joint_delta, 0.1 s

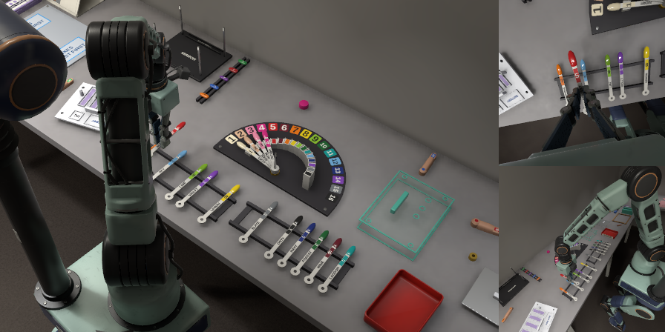R joints -46 23 -1 111 1 46 37, 345 323 106, 0 1 -100, 14 -99 -1, 9. Torso joints 310. Base. Camera -277 -563 1238, 47 45 -76, 69 -72 0

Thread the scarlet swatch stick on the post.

R566493504480498527380491 B500500500
